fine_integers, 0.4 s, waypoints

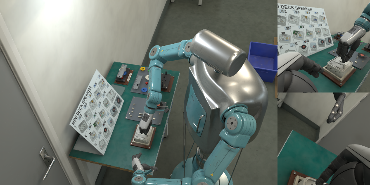R 349 -121 892, 1 0 -100, 78 62 0, 0, tips 15 40 124, 17 53 125, 7 44 69. L 398 85 938, -64 -37 -67, -50 86 0, 96, tips 15 12 123, 21 -106 124, 4 -106 125. Base. Camera 556 856 2367, -12 -65 -75, -97 25 -6
34921,-12140,89242,13624,28253,19,0,1489,4014,12386,1702,5289,12542,663,4377,6899,39796,8533,93824,6074,-22410,2678,9600,1514,1194,12311,2122,-10563,12425,408,-10616,12531,0,0,0

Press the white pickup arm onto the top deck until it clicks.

35811,-12701,89754,10475,28462,-551,745,1489,3053,12408,1503,6348,12566,664,4381,7464,39772,8522,93839,6241,-22353,2729,9600,1512,1192,12311,2122,-10561,12426,408,-10614,12531,28,21,8
